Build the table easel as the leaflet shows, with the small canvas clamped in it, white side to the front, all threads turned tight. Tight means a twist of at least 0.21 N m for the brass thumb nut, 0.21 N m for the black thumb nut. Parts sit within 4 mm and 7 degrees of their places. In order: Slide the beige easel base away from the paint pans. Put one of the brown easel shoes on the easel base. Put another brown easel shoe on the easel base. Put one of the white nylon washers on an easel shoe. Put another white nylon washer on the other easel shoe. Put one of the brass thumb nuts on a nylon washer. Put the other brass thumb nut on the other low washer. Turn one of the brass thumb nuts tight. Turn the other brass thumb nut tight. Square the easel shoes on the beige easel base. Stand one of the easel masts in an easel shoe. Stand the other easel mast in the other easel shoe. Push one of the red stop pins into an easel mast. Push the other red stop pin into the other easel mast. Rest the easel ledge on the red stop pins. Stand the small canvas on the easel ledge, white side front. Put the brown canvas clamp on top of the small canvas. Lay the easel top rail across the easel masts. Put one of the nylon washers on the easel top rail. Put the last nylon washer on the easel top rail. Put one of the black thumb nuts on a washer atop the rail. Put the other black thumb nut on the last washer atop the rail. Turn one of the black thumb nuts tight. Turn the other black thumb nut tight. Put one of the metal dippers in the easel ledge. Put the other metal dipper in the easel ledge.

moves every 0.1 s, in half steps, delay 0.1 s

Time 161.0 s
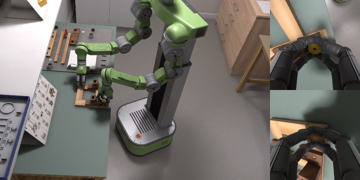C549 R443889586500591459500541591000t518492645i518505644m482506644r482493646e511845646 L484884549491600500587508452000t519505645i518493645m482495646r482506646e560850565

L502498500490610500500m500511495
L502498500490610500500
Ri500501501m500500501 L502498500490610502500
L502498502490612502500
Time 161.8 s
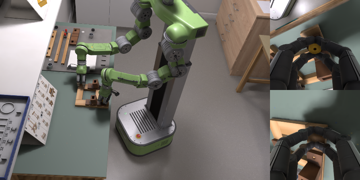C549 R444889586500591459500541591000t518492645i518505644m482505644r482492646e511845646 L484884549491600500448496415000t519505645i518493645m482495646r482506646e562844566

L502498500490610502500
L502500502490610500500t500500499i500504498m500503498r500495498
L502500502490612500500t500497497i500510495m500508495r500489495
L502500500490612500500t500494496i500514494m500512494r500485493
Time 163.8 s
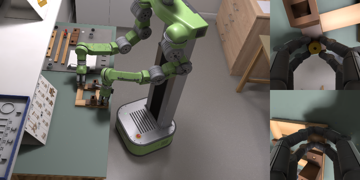C549 R443889586500591459500541591000t518492645i518505644m482506644r482493646e511846646 L484884549491600500527502596018t519517647i518483646m482482646r482517646e564833567

Ri500500501 L502500500502476500500
L502500500506434499500
L500500500508400501500
Rt500503499 L500500500508390501500
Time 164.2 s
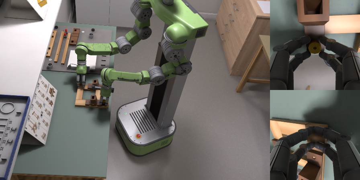C549 R443888586500591459500541591000t518492645i518505644m482505644r482492646e511846646 L485884549491600500497500600018t519517646i518483646m482483646r482517646e564834567

L500498502510388500500
L502500502510388500500
L502500500510388498500
L502500502510390498500
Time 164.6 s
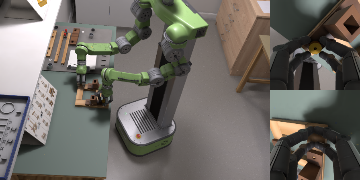C549 R443888586500591459500541591000t518492645i518505645m482505644r482492646e511846646 L485884549491600500425493566017t519517646i518483646m482483646r482517646e564838566

Ri500501500 L500498500510388500500
Rt500502499 L500500500510388500500
L500498500510388500500
L502498502510390498500
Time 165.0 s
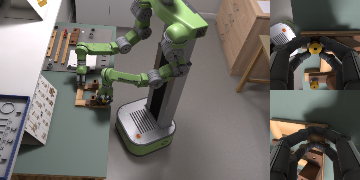C549 R443888586500591459500541591000t518492645i518505644m482505644r482492646e511846646 L484884549491600500401491490017t519517646i518483646m482483646r482517646e562842566

L502500500508390499500
L500500500508388501500
L500500502510388500500
L502498502510388500500
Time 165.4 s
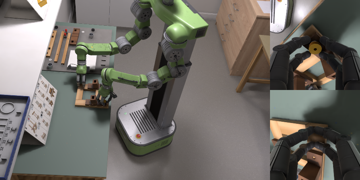C549 R444888586500591459500541591000t518492645i518505644m482505644r482492646e511846646 L484884549491600500439494421017t519517646i518483646m482483646r482517646e561845566

L502500500510388500500
L500500500510390500500
L500498500510388498500
L502498500510388498500
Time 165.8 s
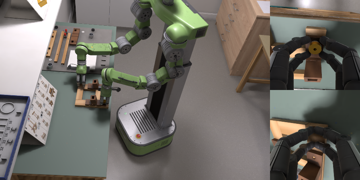C549 R444888586500591459500541591000t518492645i518505644m482505644r482492646e511846646 L484884549491600500515501401017t519517646i518483646m482483646r482517646e560849566

L502500500510390500500e496508499
L500500500510388500500e500502500
L502500502510388500500
L502500502510390500500e498502500
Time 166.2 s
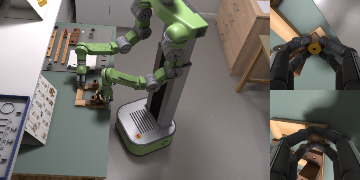C549 R444888586500591459500541591000t518492645i518505644m482505644r482492646e511846646 L484884549491600500582507443017t519517646i518483646m482483646r482517646e559851565

L500500502510390500500e498498500
L500498500510388500500
L502498500510388500500
L502498500510388500500
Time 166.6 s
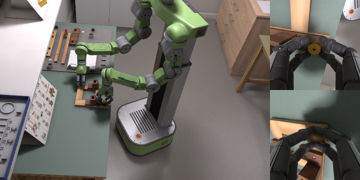C549 R444888586500591459500541591000t518492645i518505644m482505644r482492646e511845646 L484884549491600500598509520017t519517646i518483646m482483646r482517646e559851565

Rm500501500 L500500500510388500500t500495500i500504500m500504500r500495500
Rt500503499 L500500500510388498500
L502500500506414499500i500504500m500504500
Ri500500501 L502498502502456500500t500495500i500505500m500505500r500495500
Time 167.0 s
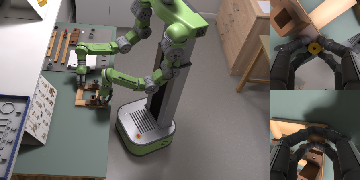C549 R443889586500591459500541591000t518492645i518505644m482505644r482493646e511845646 L484884549491600500553504585010t519512646i518486646m482486646r482513647e558855565

Lt500495500r500495500
Lt500495500i500505500m500505500r500495500
Lt500501500i500500499m500505500r500495500
Rt500502499 L502500500498524500500m500505500r500495500
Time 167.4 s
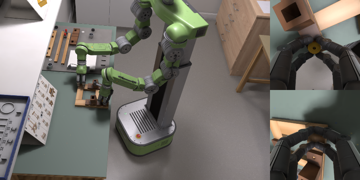C549 R443888586500591459500541591000t518492645i518505644m482506644r482493646e511845646 L484884549491600500544504590004t519509647i518489647m482490647r482508647e557855565

L502500500496568501500t500499500i500501500m500503500r500498500
L500500500492598499500t500493498i500507498m500504498r500496498
L500500502490610500500t500490497i500513496m500509495r500491495
L500498502490610500500t500491496i500514495m500511494r500489494
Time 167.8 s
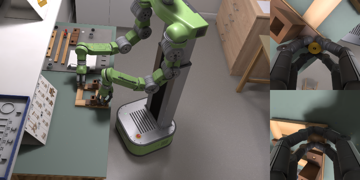C549 R443888586500591459500541591000t518492645i518505644m482506644r482493646e511845646 L484884549492600500582507557000t519507646i518490646m482493647r482507647e558854565

L502498500492610501500t500492496i500512495m500512494r500487494
L502498500492612501500i500512495r500487494
L502498500490610500500
Rm500500501 L500498502490610500500
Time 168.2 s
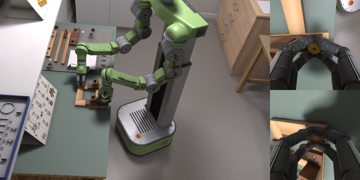C549 R443889586500591459500541591000t518492645i518505644m482506644r482493646e511845646 L485884549491600500598509480000t519504645i518492646m482494646r482506646e559851565

L500498502490610502500
Ri500501500 L502498502490612502500
L502498502490610500500
L502498502490610500500
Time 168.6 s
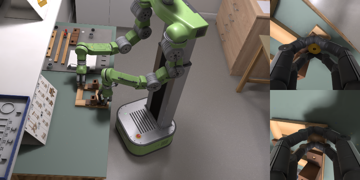C549 R443888586500591459500541591000t518492645i518505644m482505644r482493646e511845646 L484884549491600500553505415000t519504645i518493646m482494646r482506646e560848566

L502498500490610502500
L502498500490610502500i500512495
Ri500501501 L502498502490610500500
L502498502490612500500
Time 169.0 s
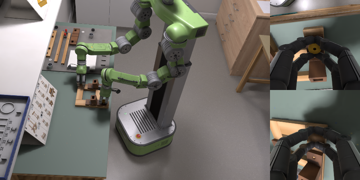C549 R444889586500591459500541591000t518492645i518505644m482505644r482493646e511845646 L484884549491600500476498403000t519504645i518493646m482494646r482506646e561845566

L502498500490612502500
L502498500490610502500
L500498500490610502500
L502498500490610500500
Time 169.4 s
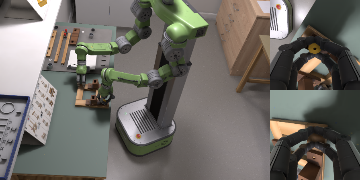C549 R444888586500591459500541591000t518492645i518505644m482505644r482492646e511845646 L484884549491600500413492451000t519504645i518493646m482494646r482506646e562842566

L502498500490610500500
L502500500490610502500
L502500500490610502500
L502498500490610500500
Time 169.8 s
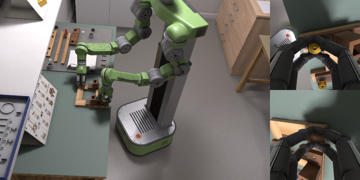C549 R444888586500591459500541591000t518492645i518505644m482505644r482492646e511845646 L484884549491600500405491529000t519504645i518493646m482494646r482506646e563839566

Re500504500 L500498500490610500500e504470501
L500498500490612500500
L502498502490612502500e502492500
Re502500502 L502500502490610502500e502508500
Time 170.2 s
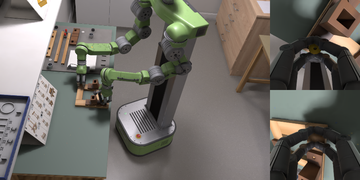C549 R444888586500591459500541591000t518492645i518505644m482505644r482492646e511845646 L484884549492600500455497589000t519501644i518495645m482494646r482506646e564833566

L502500502490610502500
L500498500492590499500t499498499i500508496m500510496r500489495
L502498500496552499500t499505501i500500499m500502499r500498498
L500498500498522500500t499512502i500492501m500492500r500507500
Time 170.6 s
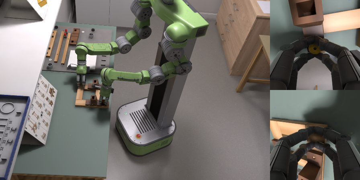C549 R444888586500591459500541591000t518492645i518505644m482505644r482492646e511845646 L484884549492600500522502597000t519502644i518495645m482494646r482506646e564833567

Lt499514502i500489501m500489501r500510500
Lt499513502i500488501m500489501r500511501
L502500502i500492501m500492501
Rm500501500 L502500502t500502500i500497500m500497500r500503500
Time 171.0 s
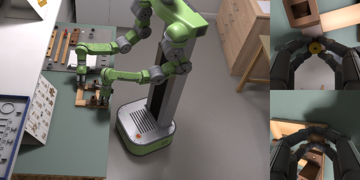C549 R444888586500591459500541591000t518492645i518505644m482505644r482492646e511845646 L484884549491600500528503596016t518517647i518485646m482485646r482515646e564833567

Lt500499500
Li500501500m500501500r500499500
L502500500502500502500
L502500500504476501500
L502500500506434501500
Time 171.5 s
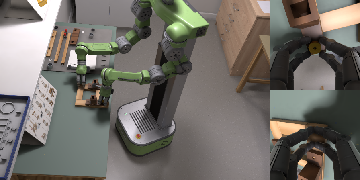C549 R444889586500591459500541591000t518492645i518505644m482505644r482492646e511845646 L485884549491600501526502597017t518517647i518483646m482483646r482517646e564833567

L500500500508402499500
L500500502510390498500
L500500500510388500500
L502498500510388500500
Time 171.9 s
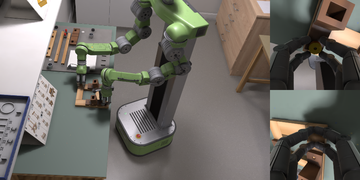C549 R443889586500591459500541591000t518492645i518505644m482505644r482493646e511845646 L484884549491600500458496591017t518516647i518484646m482484646r482517647e564836566

L502498502510388498500
L500498500510388498500
L500500500510388500500
L502500500510388500500
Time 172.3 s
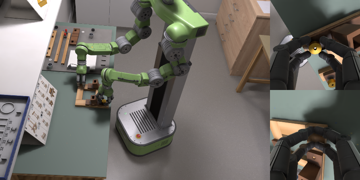C549 R443889586500591459500541591000t518492645i518505644m482505644r482493646e511845646 L484884549491600500405491531017t518516647i518484646m482484646r482517647e563839566

L502500502510390498500
L500500502510390498500
L500500502510390500500
L502498500510388500500
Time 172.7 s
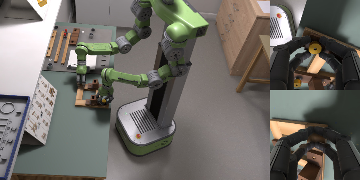C549 R443889586500591459500541591000t518492645i518505644m482506644r482493646e511845646 L484884549491600500412492452017t518516647i518484646m482484646r482517647e562843566

Rm500500501 L502498500510388498500
L500500500510388498500
L500500502510388500500
L502500502510390500500
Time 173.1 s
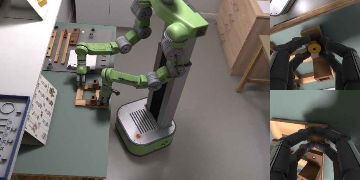C549 R444889586500591459500541591000t518492645i518505644m482505644r482492646e511845646 L484884549491600500475498403017t518516647i518484646m482484646r482517647e561847566

L502498500510390500500
L500500500512388498500
L500500500512388498500
L500500500510388500500
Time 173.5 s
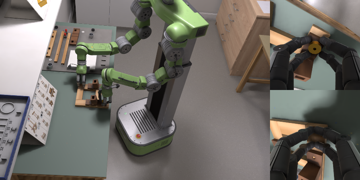C549 R444888586500591459500541591000t518492645i518505644m482505644r482492646e511845646 L484884549491600500553505415017t518516647i518484646m482484646r482517647e560850566

L502498500510388500500
L502498502510390500500
L502498500510390498500
L500500500510390498500
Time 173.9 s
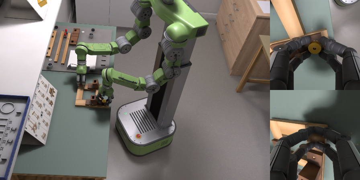C549 R444888586500591459500541591000t518492645i518505644m482505644r482492646e511845646 L485884549491600500598509480017t518516647i518484646m482484646r482517647e559853565

L500500500510388500500
L502500502510388500500
L502500502510388500500t500495500i500505500m500505500r500495500
L500498500510390500500
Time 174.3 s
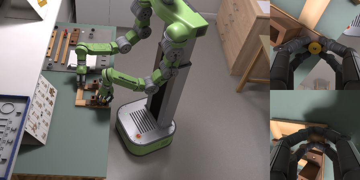C549 R444888586500591459500541591000t518492645i518505644m482505644r482492646e511845646 L485884549491600500581507558017t518516647i518484646m482484646r482516647e558856565

L502500500508412499500t500495500r500495500
L502498500504456499500t500495500i500505500m500505500r500495500
L502500502502488500500t500495500i500505500m500505500r500495500
Lt500500499i500505500m500505500r500495500
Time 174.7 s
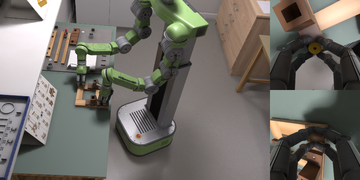C549 R444888586500591459500541591000t518492645i518505644m482505644r482492646e511845646 L485884549491600500544504590006t518511647i518489647m482489647r482511647e557856565

Li500501500m500505500r500495500
Rm500501500 L502500500498526500500t500497499i500503499m500502499r500498499
L502500500494568501500t500492498i500507497m500506497r500494497
L500500500490600502500t500490497i500511495m500508496r500491495
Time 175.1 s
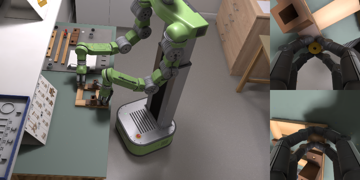C549 R444889586500591459500541591000t518492645i518505644m482505644r482492646e511845646 L485884549491600501555504583004t518510646i518490647m482492647r482508647e558855565

Rt500502499 L500498502490612502500i500512494r500491495
L502498500490614500500t500493497i500511495m500510495r500490495
L502498500490614502500i500511495m500511495r500489495
L500498500488614502500t500494498r500489495
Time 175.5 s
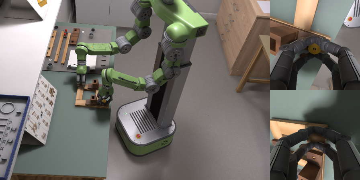C549 R444889586500591459500541591000t518492645i518505644m482505644r482492646e511845646 L485884549491600501598508518000t519504645i518495645m482495645r482505645e559853565

L502498500488614502500i500510496
L502498502490614500500r500490496
L502498502490614500500i500511496m500509496
L502498500488612502500t499495498
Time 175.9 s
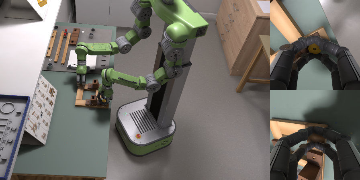C549 R444889586500591459500541591000t518492645i518505644m482505644r482492646e511845646 L485884549491600501579507439000t519502645i518495645m482497645r482504645e560851565

L502498500488614502500
L502498502488614502500
L502498502490614502500
L502498500490614502500t499495498i500511495m500510495r500489495
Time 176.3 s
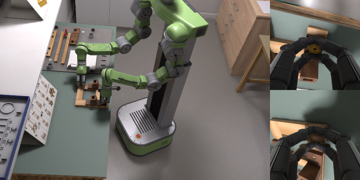C549 R444889586500591459500541591000t518492645i518505644m482505644r482492646e511845646 L485884549491600501509501400000t519502645i518496645m482497645r482504646e561848566

L502498500488614502500
L502498500490588502500
L502498500494544501500
L500498500498512500500t499496498i500510496m500508496r500490495
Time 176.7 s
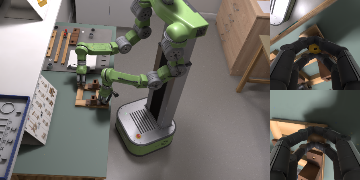C549 R444889586500591459500541591000t518492645i518505644m482505644r482492646e511845646 L485884549491600500443495418000t519502645i518496645m482498645r482504646e562845566

Li500508497m500506497r500491496
Li500510496m500508496r500490495e510472502
Lt499495497i500511495m500509495r500488494
Li500512495m500510495e510476502
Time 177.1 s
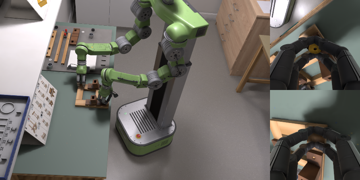C549 R444889586500591459500541591000t518492645i518505644m482505644r482492646e511845646 L484884549491600500441495419000t519502645i518496645m482498645r482504646e562844566

Rm500500501
L502498500498524502500
L502498500494568501500
L502498500492600501500t499496498i500510495m500507496r500490495
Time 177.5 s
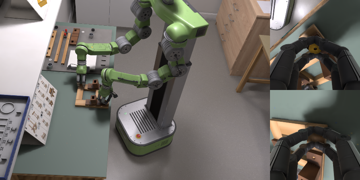C549 R444889586500591459500541591000t518492645i518505644m482505644r482492646e511845646 L484884549491600500432494427000t519502645i518496646m482498645r482504646e562844566

L502498502490610502500t499497499i500509496m500506497r500491496
L502498502490612502500i500508496m500505497r500491496
L502498502490614502500i500509496
L500498500492588501500
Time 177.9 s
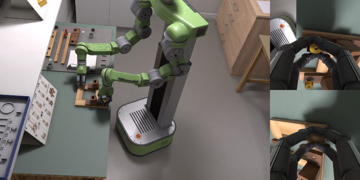C549 R444888586500591459500541591000t518492645i518505644m482505644r482492646e511845646 L485884549491600500400491498000t520501645i518493647m482499645r482508647e563841566

L500498502496544501500t499497499i500512495m500506497r500487494
Lt499497498i500514493m500508496r500485493
L498500502500502500500t498496498i500516493m500509496r500483492
Li500517492
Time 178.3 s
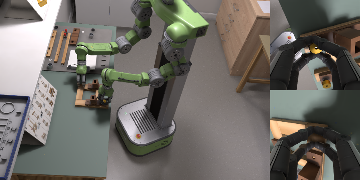C549 R444888586500591459500541591000t518492645i518505644m482505644r482492646e511845646 L485884549491600501404491528000t520500644i518490648m482498645r482509648e564839566

hold
Lt499498499i500516493m500507496r500485493e507476503
Rm500501500 Lt499505501i500507496m500499499r500494496e507476503
Lt499514502i500497498m500489501r500504498
Lt499516502i500493499m500486502r500508499
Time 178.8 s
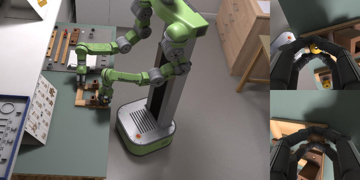C549 R444888586500591459500541591000t518492645i518505644m482505644r482492646e511845646 L485884549491600500404491528000t520500644i518490648m482497645r482508647e564837566

L499498504t498518503r500508500
Lt498517504r500508501
Lt499506501i500498500
Rm500500501 Lt500499500r500501500
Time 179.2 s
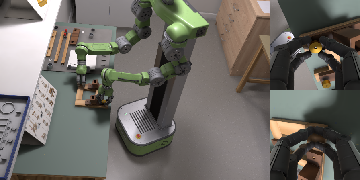C549 R443889586500591459500541591000t518492645i518505644m482505644r482493646e511845646 L484884549491600501404491528018t519518646i518484647m482484646r482516646e564837566

hold
Lt500497500
hold
hold
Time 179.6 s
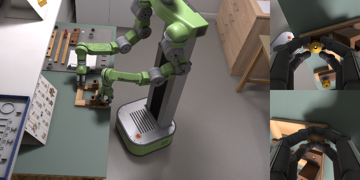C549 R443889586500591459500541591000t518492645i518505644m482505644r482492646e511845646 L484884549491600501404491528017t518517647i518483647m482483647r482517647e564837566

hold
L500500498
L499500496500496500500
L500500498502480500500
L500498500502466500500
L500498500502474500500
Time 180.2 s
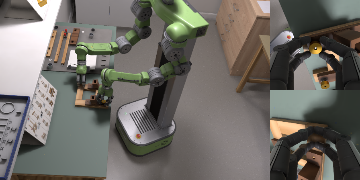C549 R444889586500591459500541591000t518492645i518505644m482505644r482492646e511845646 L484884549491600501403491522017t518517647i518483647m482483647r482517647e563837566

hold
hold
Lt500497500i500503500m500503500r500497500
Rm500501500 Lt500495500i500505500m500505500r500495500
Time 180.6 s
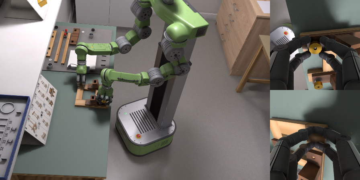C549 R444889586500591459500541591000t518492645i518505644m482505644r482492646e511845646 L484884549491600501401491511017t518517647i518483647m482483647r482517647e563837566

Lt500495500
Lt500495500i500505500m500505500r500495500
Lt500495500i500505500m500505500r500495500
Lt500495500i500505500m500505500r500495500
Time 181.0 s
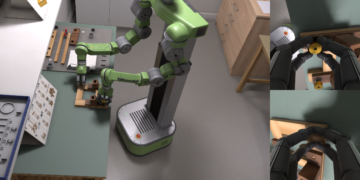C549 R444889586500591459500541591000t518492645i518505644m482506644r482493646e511845646 L484884549491600500401491511006t518511647i518489647m482489647r482512647e563837566

Lt500499500i500505500m500503500r500495500
Lt500499499m500502499r500499499
Ri500500501 Lt500493497i500509496m500510496r500491496
Lt500487494i500517491m500518491r500482491
Lt500483492i500522487m500524487r500476487
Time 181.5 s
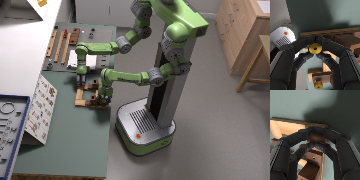C549 R443889586500591459500541591000t518492645i518505644m482506644r482493646e511845646 L484884549491600500401491511000t519508647i518493647m482491647r482510647e563837566

hold
Lm500519490
Rm500500501
hold
Ri500501500
Li500522488
Re500502500 L502498500498524500500e502488502
